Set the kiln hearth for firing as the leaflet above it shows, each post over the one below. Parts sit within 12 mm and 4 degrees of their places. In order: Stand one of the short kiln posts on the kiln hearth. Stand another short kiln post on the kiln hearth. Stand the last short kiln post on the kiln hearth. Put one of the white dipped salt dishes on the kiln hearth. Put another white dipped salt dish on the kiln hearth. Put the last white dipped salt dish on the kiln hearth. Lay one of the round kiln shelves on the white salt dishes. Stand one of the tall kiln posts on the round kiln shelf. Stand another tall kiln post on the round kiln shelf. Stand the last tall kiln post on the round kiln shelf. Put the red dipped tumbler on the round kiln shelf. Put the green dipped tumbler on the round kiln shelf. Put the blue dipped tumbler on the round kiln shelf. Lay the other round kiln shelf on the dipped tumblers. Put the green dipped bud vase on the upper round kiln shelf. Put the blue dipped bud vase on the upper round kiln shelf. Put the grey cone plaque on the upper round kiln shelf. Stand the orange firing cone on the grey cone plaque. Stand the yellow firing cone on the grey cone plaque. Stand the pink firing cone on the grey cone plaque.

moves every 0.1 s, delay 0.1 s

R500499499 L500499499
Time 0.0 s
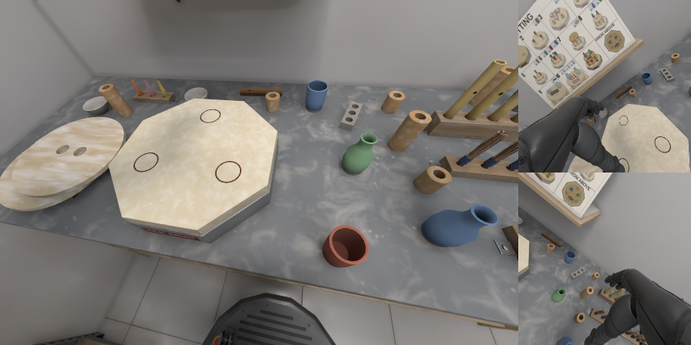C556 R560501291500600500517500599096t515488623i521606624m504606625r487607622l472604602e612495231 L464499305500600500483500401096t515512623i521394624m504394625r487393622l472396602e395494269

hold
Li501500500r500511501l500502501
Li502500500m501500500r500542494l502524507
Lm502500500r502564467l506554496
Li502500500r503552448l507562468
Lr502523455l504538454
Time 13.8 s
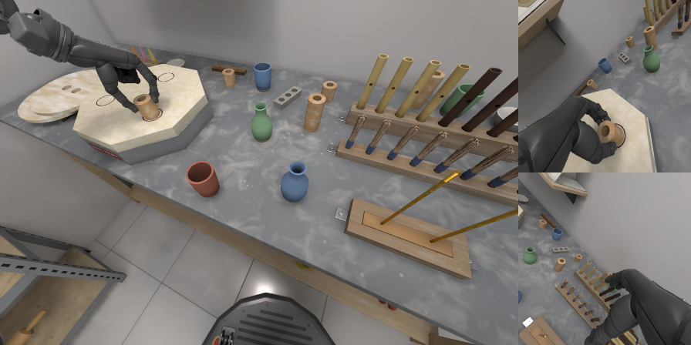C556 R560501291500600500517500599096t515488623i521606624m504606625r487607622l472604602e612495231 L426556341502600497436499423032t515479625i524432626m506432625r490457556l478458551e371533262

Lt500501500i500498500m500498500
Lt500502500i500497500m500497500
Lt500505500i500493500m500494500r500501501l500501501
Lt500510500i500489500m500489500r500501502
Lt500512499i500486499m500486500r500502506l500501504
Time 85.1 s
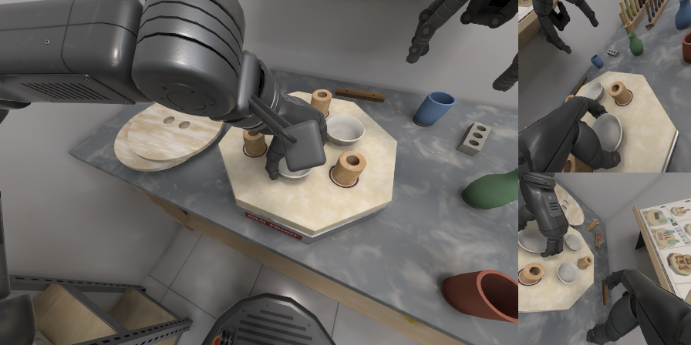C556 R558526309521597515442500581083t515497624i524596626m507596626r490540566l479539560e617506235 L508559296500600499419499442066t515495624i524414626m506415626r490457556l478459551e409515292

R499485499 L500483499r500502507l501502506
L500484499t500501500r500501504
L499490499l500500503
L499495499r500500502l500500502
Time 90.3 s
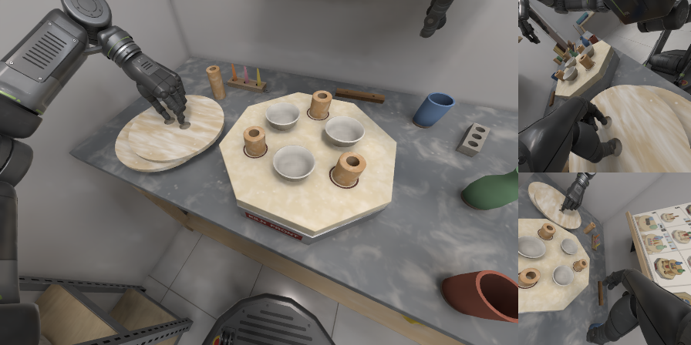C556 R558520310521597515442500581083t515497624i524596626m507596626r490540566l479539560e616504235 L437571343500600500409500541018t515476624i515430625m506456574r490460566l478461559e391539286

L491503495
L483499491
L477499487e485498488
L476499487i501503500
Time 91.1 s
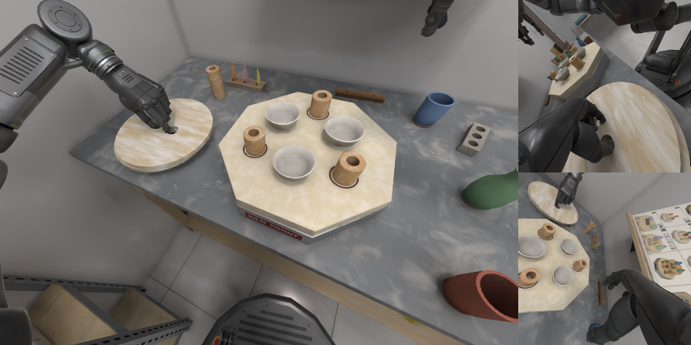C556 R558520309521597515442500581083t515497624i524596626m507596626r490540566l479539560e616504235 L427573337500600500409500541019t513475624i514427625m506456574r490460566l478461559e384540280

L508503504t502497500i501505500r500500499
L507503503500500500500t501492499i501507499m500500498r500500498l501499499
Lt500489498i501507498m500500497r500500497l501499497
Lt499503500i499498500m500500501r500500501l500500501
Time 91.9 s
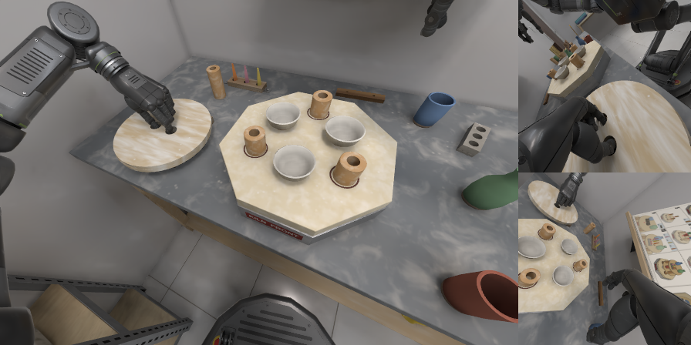C556 R558520310521597515442500581083t515497624i524596626m507596626r490540566l479539560e616504235 L428574339500600500409500541018t515476624i515430625m506456574r490460566l478461560e385541281

L503499500501501500500t500495500i500501500
Lt500494500
L501498499t500499499i500503499
Lt501493498i501509498m500500499r500500499l500500499
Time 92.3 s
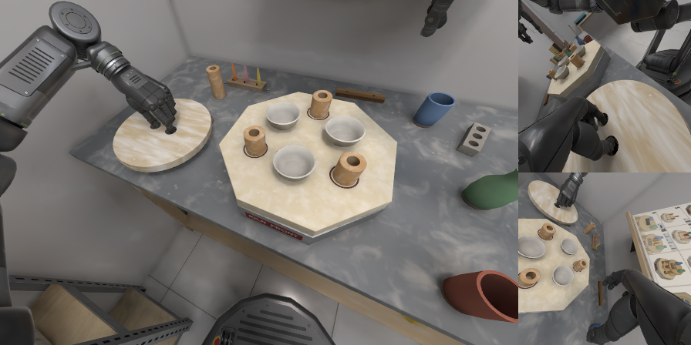C556 R558520310521597515442500581083t515497624i524596626m507596626r490540566l479539560e616504235 L429574339500600500409500542014t515472625i515430626m506456574r490460566l479461559e386541281

Lt500493498m500500498r500500498l500500498
Lm500500497r500500497
hold
Lt500493498i500505499m500500498r500500498l500500499
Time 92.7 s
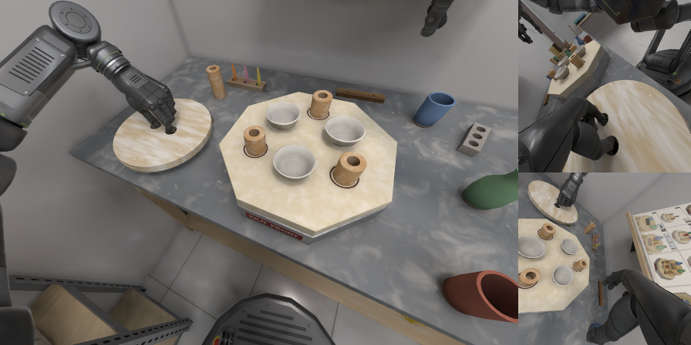C556 R558520310521597515442500581083t515497624i524596626m507596626r490540566l479539560e616504235 L429574339500600500409500542009t515470624i516435624m506456573r490460565l479461558e386541281

Lt500491498i500506499m500500498l500500499
Lt501490497i501507498r500499498l500500498
Lt501489497i501509498
Lt501487496i501510497m500500499
Lt501486496i501511497m500500498l501499499
Lt501485496i502512497r499500499
Lt501484495i502513496
Lt501483494i502515495m500500499r500500499l500500499
L501499499t502481494i502516495r500500499
Lt502480493i503517494m500500499
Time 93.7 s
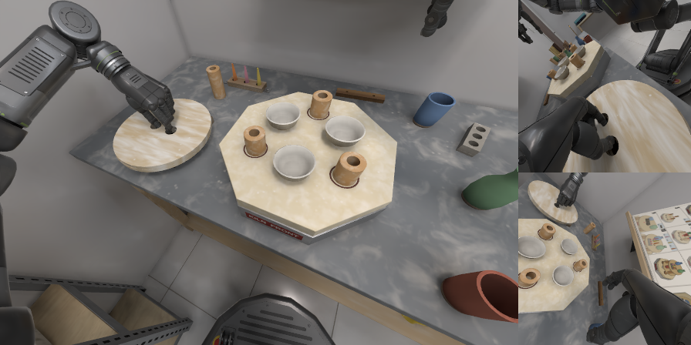C556 R558520310521597515442500581083t515497624i524596626m507596626r490540566l479539560e616504235 L429574339500600500409500542007t515468624i515437625m506456567r490459560l478460554e386541282

hold
Lt502478492i503519493m500500499r500499499l500500499
hold
Lt502476491i503521492m500500499r500499498l500499499
hold
Lt503474490i504523491m500500499
Lt503473489i504524490m500500499l501500499
hold
Lt503471488i504526489m500499498r500500499
hold
Lt503469487i505528488r500499499
Lt504468486i506528487r500499499l500499499
L501493499
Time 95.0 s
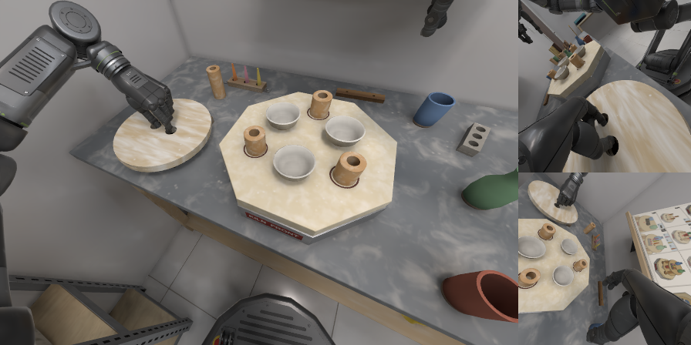C556 R558520310521597515442500581083t515497624i524596626m507596626r490540566l479539560e616504235 L429574339500600500409500542007t515468624i515437625m507455564r490458557l479459552e386541282

L502483499
L509469497
L520457492
L531451487e510482506
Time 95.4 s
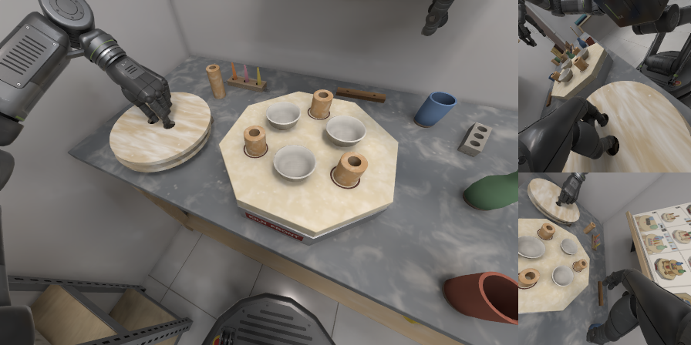C556 R558520309521597515442500581083t515497624i524596626m507596626r490540566l479539560e616504235 L430570338500600500409500542007t515468624i515437625m507455564r490457557l478458551e387539282

L541454485e513482508
L547461485e516484510
L550468484e518487511
L551471483e520488512
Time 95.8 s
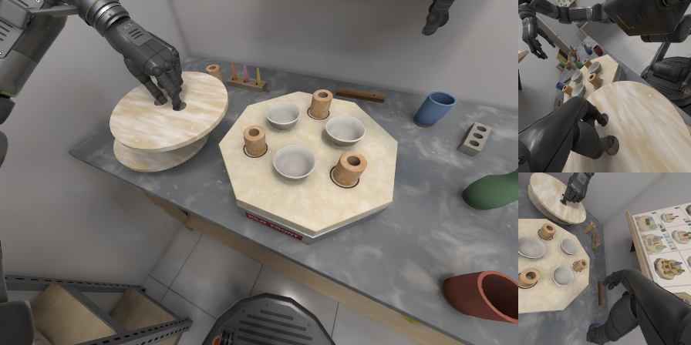C556 R558519309521597515442500581083t515497624i524596626m507596626r490540566l479539560e616504235 L447552333500600501409499542007t515468624i515437625m507455564r490457557l478458551e391532285

L553474482e521487511
L554478482e524489512
L555481482e527488513
L556484481e529489513
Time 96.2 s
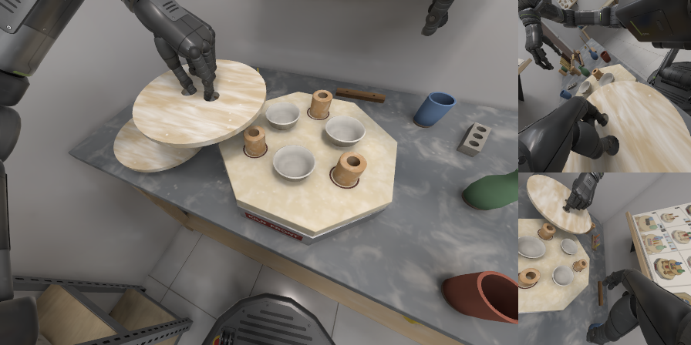C556 R558520309521597515442500581083t515497624i524596626m507596626r490540566l479539560e616504235 L469544327500600501409499542007t515468624i515437625m507455564r490457557l478458551e399528290

L556488482e530491512
L557491482500499499500e532492512
L556495482e533494511
L554499482e534495510
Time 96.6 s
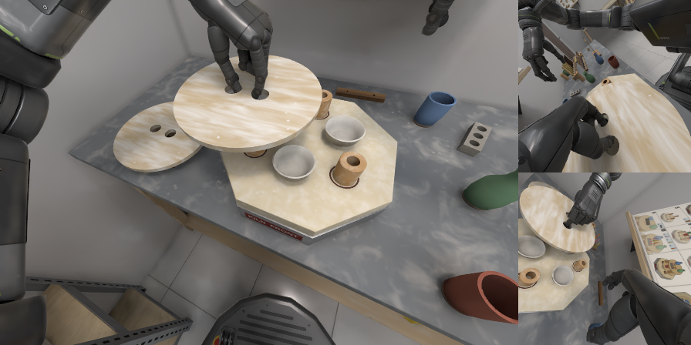C556 R558520309521597515442500581083t515497624i524596626m507596626r490540566l479539560e616504235 L489540321500600500409500542007t515468624i515437625m507455564r490457557l478458551e410523295

L553502482e535496509
L546505484e531498507
L536506488e525500505
L522502493e517500503
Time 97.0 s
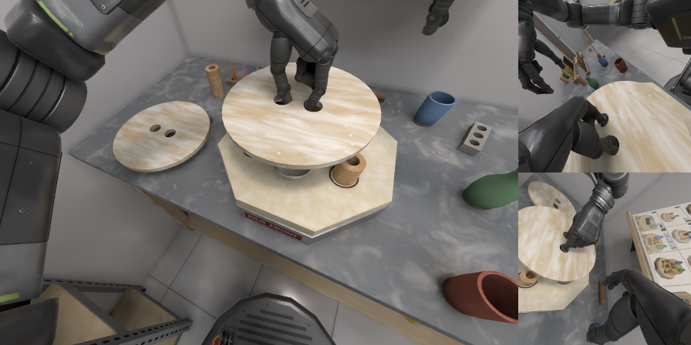C556 R558520309521597515442500581083t515497624i524596626m507596626r490540566l479539560e615504235 L511543314500600500409500542007t515468624i515437625m507455564r490457557l478458551e423521298

L509499496e507501501
Le503502501
L498496499
hold
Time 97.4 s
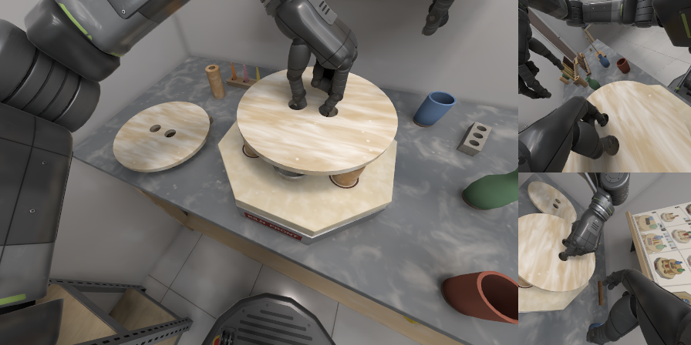C556 R558520309521597515442500581083t515497624i524596626m507596626r490540566l479539560e615504235 L516544313500600500409500541007t515468624i515437625m507455564r490457557l478458551e427522299

Lt503468486i506529487m500500499r499500499
L499496499
L498496499
hold
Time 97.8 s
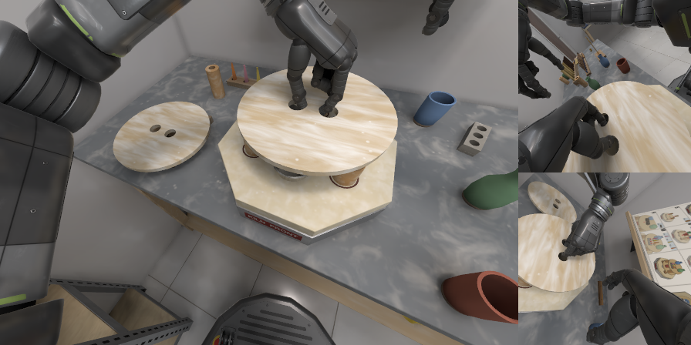C556 R558520309521597515442500581083t515497624i524596626m507596626r490540566l479539560e615504235 L516544313500600500409500541006t515467624i515437625m507455563r489457556l478458551e427522299

L498496499
hold
hold
L498500499499500500500
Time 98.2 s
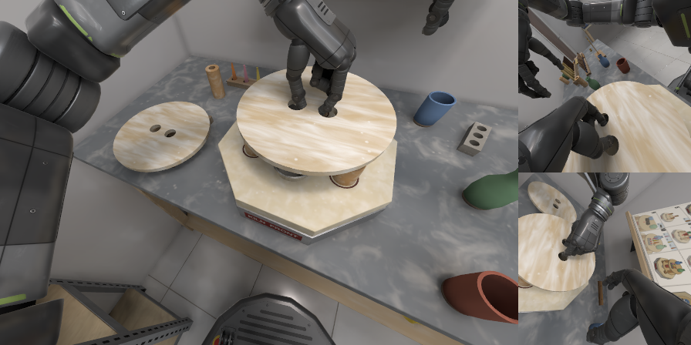C556 R558520309521597515442500581083t515497624i524596626m507596626r490540566l479539560e615504235 L515544313500600500409500541006t515467624i515437625m507455563r489457556l478458551e427522299

L498504498498500501500
L498507498498500501500
L499507498498501500500e501504501
L499507499e500505501
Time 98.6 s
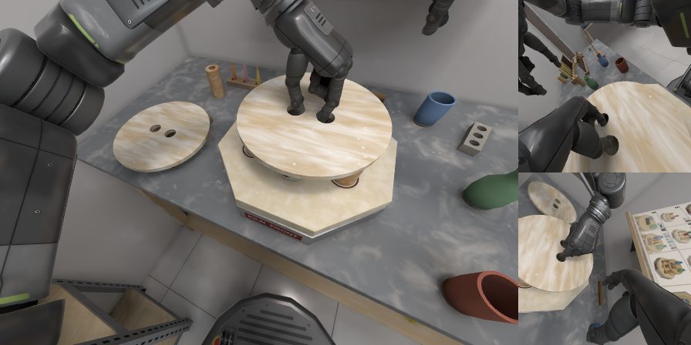C556 R558520309521597515442500581083t515497624i524596626m507596626r490540566l479539560e615504235 L515547313499600498409500541006t515467624i515437625m507455563r489457556l478458551e427524300

L499507499500500500500e500504501
Le501503501
L499499499
hold
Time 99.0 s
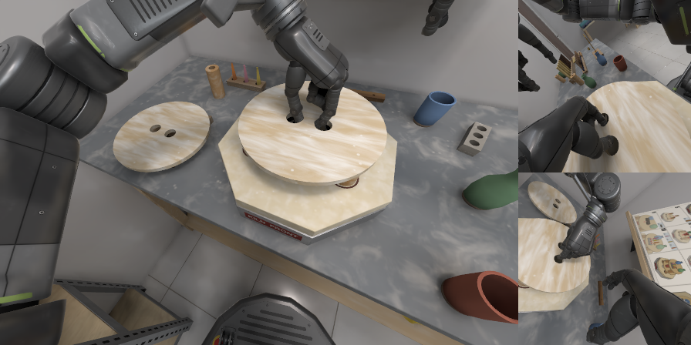C556 R558520309521597515442500581083t515497624i524596626m507596626r490540566l479539560e615504235 L515551313499600497409500542006t515467624i515437625m507455563r489457556l478458551e426525300

hold
hold
L499500499t501484494i503516494
L499501499t501500500i500501500
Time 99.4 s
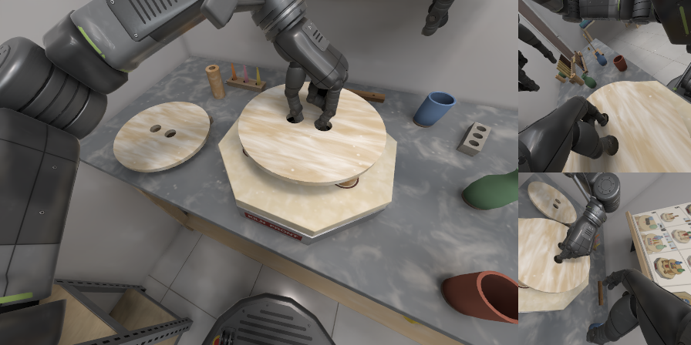C556 R558520309521597515442500581083t515497624i524596626m507596626r490540566l479539560e615504235 L515551313499600497409500542006t515467624i515437625m507455563r489457556l478458551e426526300

Lt500501500i500499500
L499498499t500501500i500499500
L499491499t500501500i500498500
L499481499t500502500i500498500
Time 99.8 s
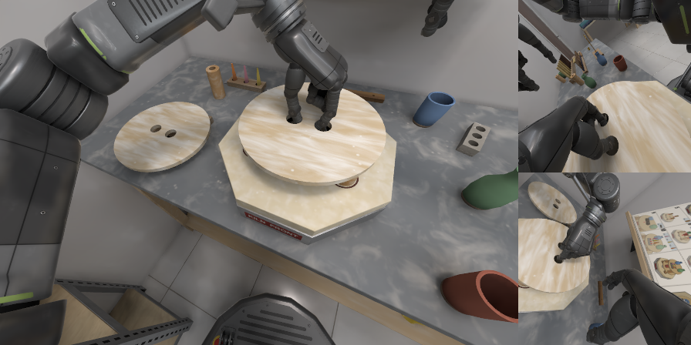C556 R558520309521597515442500581083t515497624i524596626m507596626r490540566l479539560e615504235 L515551313499600497409500542010t515470624i515435625m507455563r489457556l478458551e426526300

L499476499t500510500i500492500m500501504r500502503l500502502
L499477499t500509500i500494500m500501506r501503504l500501503e506487498
L499485499t500506500i500497500m500500506r500502506l501502506
L499493499m500500506l500500504
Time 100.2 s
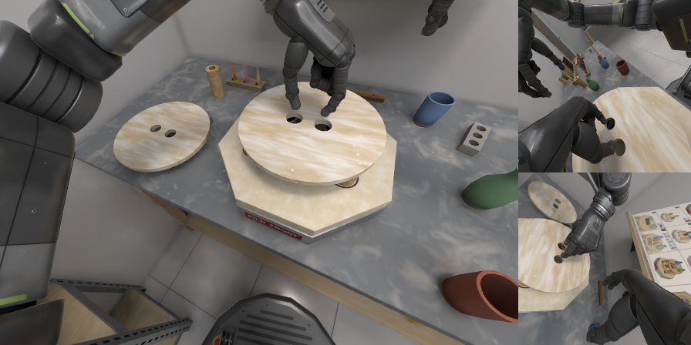C556 R558520309521597515442500581083t515497624i524596626m507596626r490540566l479539560e615504235 L515544313499600497409500542020t515477624i515428625m507456566r490459558l478459553e428522300

Lm500500505r500500502l500500502
Lm500500502r500500502l500500502
Lm500500502
Lt500501500i500498500m500500502r500500502
Lt500508502i501490502m499500513
